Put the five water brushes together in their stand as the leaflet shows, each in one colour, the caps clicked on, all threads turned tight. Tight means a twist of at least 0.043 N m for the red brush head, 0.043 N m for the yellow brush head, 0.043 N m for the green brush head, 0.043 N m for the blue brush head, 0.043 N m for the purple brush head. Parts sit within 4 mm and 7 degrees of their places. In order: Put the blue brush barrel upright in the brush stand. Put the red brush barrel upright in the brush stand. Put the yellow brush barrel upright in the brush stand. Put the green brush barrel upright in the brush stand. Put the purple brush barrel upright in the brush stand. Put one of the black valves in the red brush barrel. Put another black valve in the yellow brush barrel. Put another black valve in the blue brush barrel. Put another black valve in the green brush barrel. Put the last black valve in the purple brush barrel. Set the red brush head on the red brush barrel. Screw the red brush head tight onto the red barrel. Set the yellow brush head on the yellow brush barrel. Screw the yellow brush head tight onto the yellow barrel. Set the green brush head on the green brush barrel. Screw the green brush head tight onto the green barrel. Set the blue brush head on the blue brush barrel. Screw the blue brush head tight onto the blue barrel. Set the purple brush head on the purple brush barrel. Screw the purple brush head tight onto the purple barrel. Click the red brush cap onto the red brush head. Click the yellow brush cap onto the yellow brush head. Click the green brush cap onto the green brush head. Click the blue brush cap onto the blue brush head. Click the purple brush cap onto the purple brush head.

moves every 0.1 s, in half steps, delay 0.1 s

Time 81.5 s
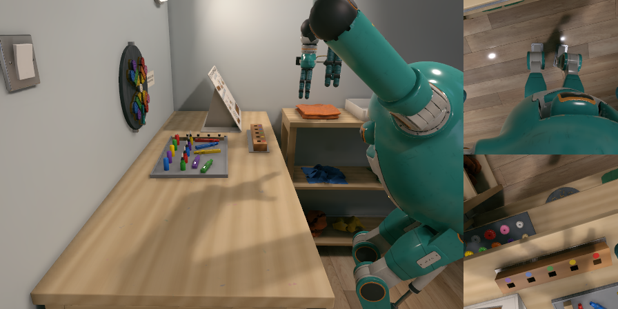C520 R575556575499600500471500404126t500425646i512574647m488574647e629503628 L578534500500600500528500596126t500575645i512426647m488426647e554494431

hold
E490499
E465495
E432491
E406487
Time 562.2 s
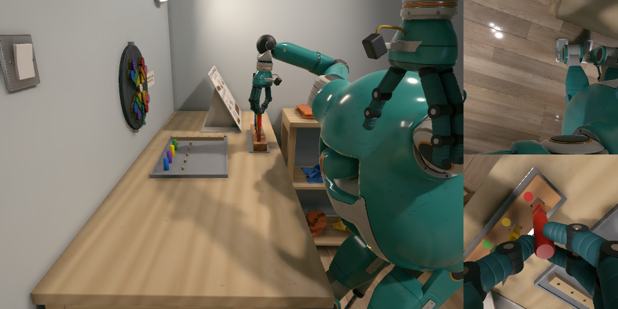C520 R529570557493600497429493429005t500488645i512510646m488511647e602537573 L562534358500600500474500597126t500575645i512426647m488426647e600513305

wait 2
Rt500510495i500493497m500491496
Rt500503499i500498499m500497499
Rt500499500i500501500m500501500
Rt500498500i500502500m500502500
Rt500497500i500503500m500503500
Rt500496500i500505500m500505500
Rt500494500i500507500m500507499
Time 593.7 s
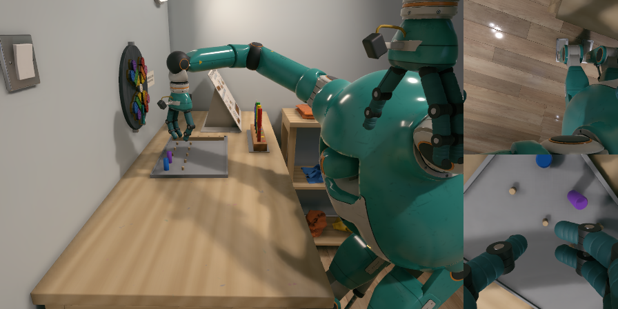C520 R458582510497600503421496561023t500480646i512520647m488520646e522522553 L562534358500600500474500597126t500575645i512426647m488426647e600513305

R450530450498476501500
R470540468500484500500
R485540486
R494532496499498503500
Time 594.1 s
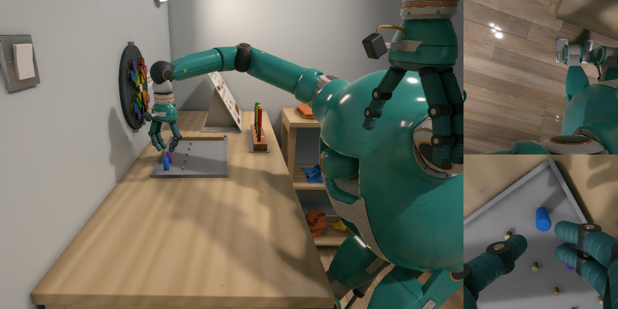C520 R448589501497600503413496548023t500480646i512520647m488520646e512522542 L562534358500600500475500597126t500575645i512426647m488426647e600513305

R501520502
hold
hold
R500500500
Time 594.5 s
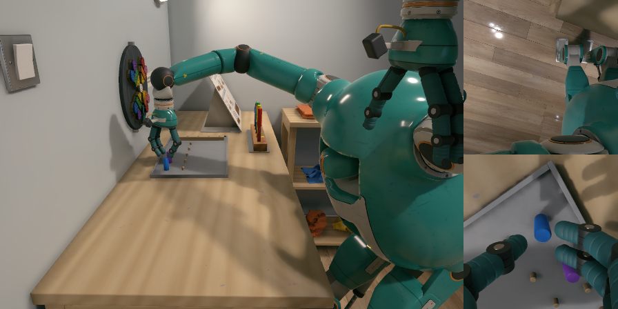C520 R448592501496600502412495548023t500480646i512520647m488520646e511523541 L562534358500600500474500597126t500575645i512426647m488426647e600513305

Rt500497500i500503500m500503500
R499502498
R501504497t500497500
R502508499502500499500
R500510500
R500512500e499496496
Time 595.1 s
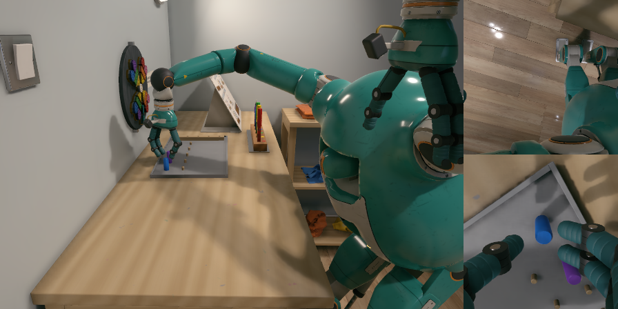C520 R448593500496600503412495548029t500476646i512523647m488523647e511523541 L562534358500600500474500597126t500575645i512426647m488426647e600513305

R500512500e499496496
R500510500e499496496
R500512500
R499510498
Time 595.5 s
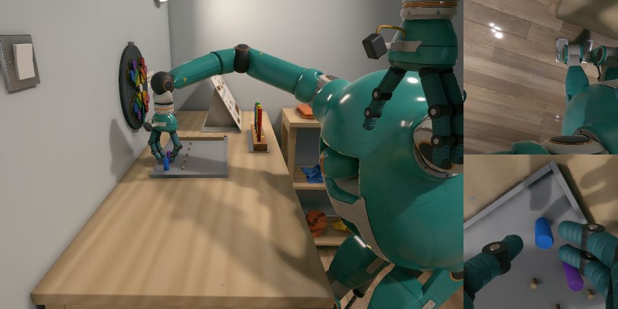C520 R448595500496600503412495548030t500476646i512523647m488523647e511523540 L562534358500600500474500597126t500575645i512426647m488426647e600513305

R502512499
R501512502
R501512502
hold
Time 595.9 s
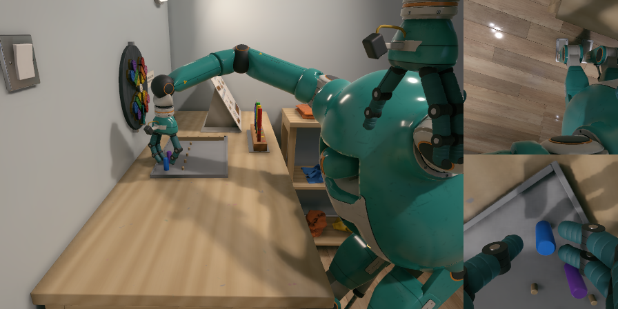C520 R448598500496600503412495548030t500476646i512523647m488523647e510523540 L562534358500600500474500597126t500575645i512426647m488426647e600513305

hold
hold
Rt500506500i500495500m500495500
hold
Rt500506500i500495500m500495500
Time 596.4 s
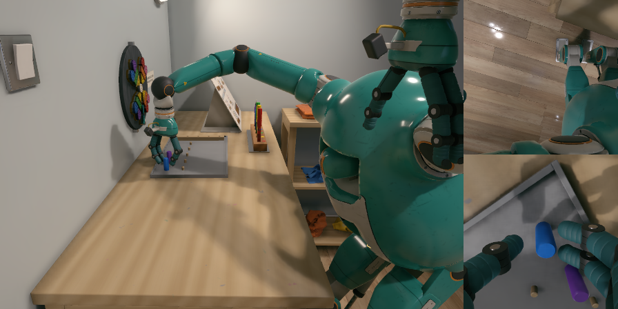C520 R448599500496600503412495548028t500477646i512522647m488522647e510523540 L562534358500600500475500597126t500575645i512426647m488426647e600513305

Rt500506500i500495500m500495500
Rt500506500i500495500m500495500
Rt500506500i500495500m500495500
Rt500506500i500495500m500495500
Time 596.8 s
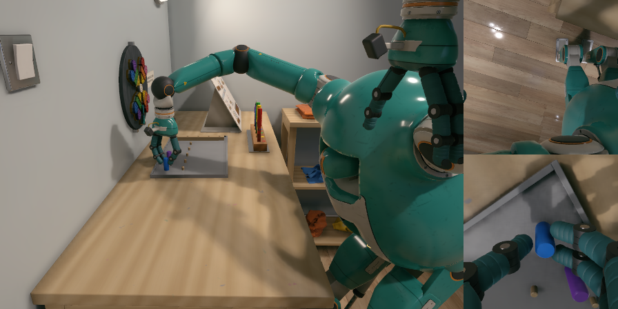C520 R448599500496600503412495548013t500485646i512515647m488515647e510523540 L562534358500600500475500597126t500575645i512426647m488426647e600513305

Rt500501500i500495500m500499500
Rt500504498i500497499m500497499
Rt500511495i500493497m500492497
Rt500516492i500490495m500489495
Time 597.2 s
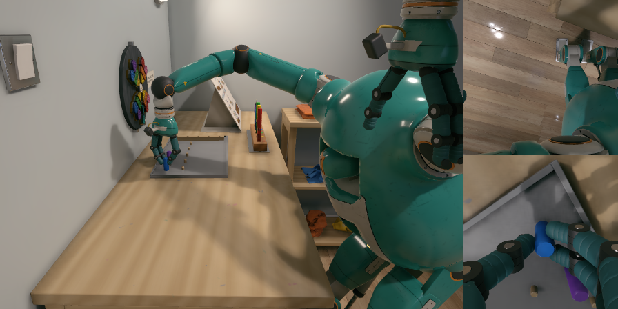C520 R448599500496600503412495548009t500487646i512512647m488514647e510523540 L562534358500600500475500597126t500575645i512426647m488426647e600513305

Rt500512494i500492496m500491496
R500494500t500510495i500493497m500490496
R500482500
R500466500
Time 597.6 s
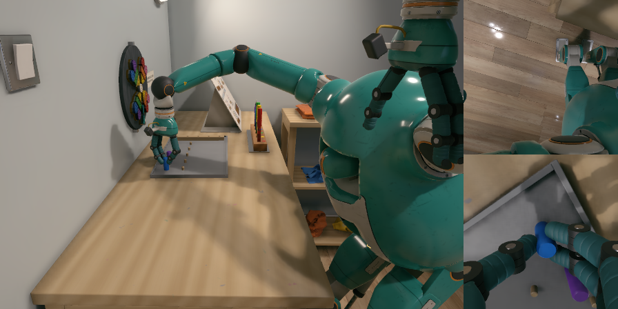C520 R448598500496600503412495548006t500490645i512512646m488514647e510523540 L562534358500600500474500597126t500575645i512426647m488426647e600513305

R501450504500502500500
R509440520500504500500
R522436543500506500500
R534440566500508500500
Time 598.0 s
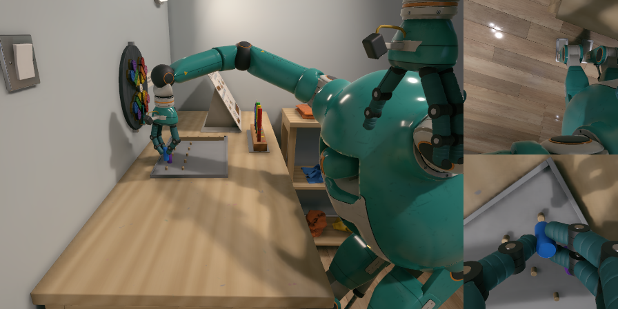C520 R449588502496600503413495549006t500489645i512512646m488513647e513520542 L562534358500600500474500597126t500575645i512426647m488426647e600513305

R543446580500510500500
R550452586499512498500t500512494i500491496m500488495
R552456588499512498500t500514494i500490496m500487495
R554460587502512499500t500514493i500489495
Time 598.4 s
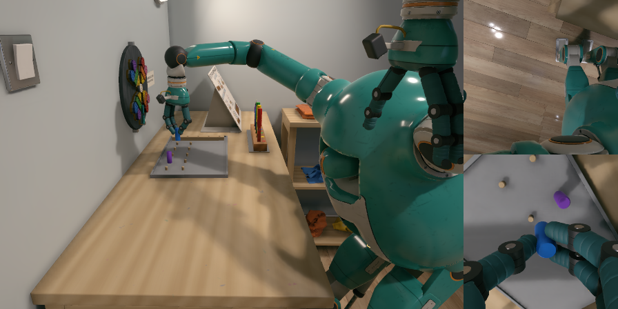C520 R458576518496600503417495555006t500490645i512512646m488513646e525520555 L562534358500600500475500597126t500575645i512426647m488426647e600513305

R555460584502512499500
R559456583501514497500
R564454579499514498500i500490496
R567454576500514500500
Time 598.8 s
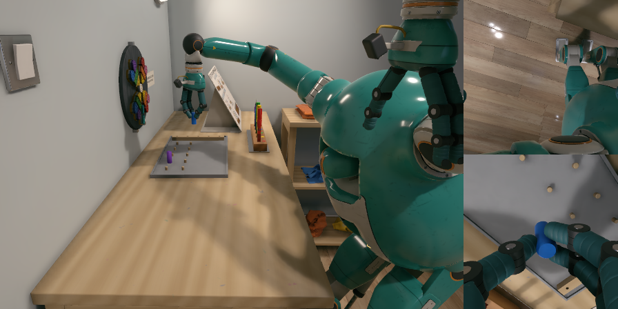C520 R471567537496600503422495563005t500490645i512511646m488513646e538525566 L562534358500600500474500597126t500575645i512426647m488426647e600513305

R568452573502514499500e552526528
R566456568501514497500e552514522
R561462559501514497500e555498517
R558466556501512497500e562482512
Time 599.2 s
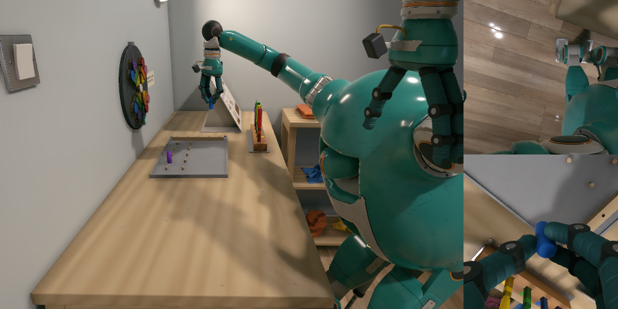C520 R485558552496600503429495571005t500490645i512511646m488513646e551532573 L562534358500600500474500597126t500575645i512426647m488426647e600513305

R564468562502512499500e575468509
R571468570502512499500t500514494m500486494e581470507
R575472575500514500500e580476504
R574480578499514498500e578484500
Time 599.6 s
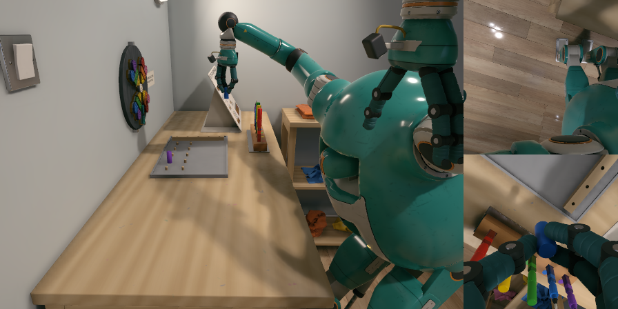C520 R500551566497600504436495577005t500490645i512511646m488513646e567527575 L562534358500600500475500597126t500575645i512426647m488426647e600513305

R573490580500512500500e575490497
R573498580500512500500e571498496
R570508579500510500500e563508497
R565518575502510499500e554512496
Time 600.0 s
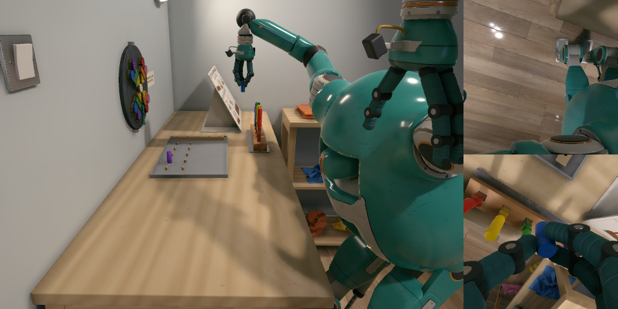C520 R516548583497600504444495583005t500490645i512511646m488513646e583525575 L562534358500600500474500597126t500575645i512426647m488426647e600513305

R551530560502508499500
R536538542501506497500
R519538523
R508532510500502500500
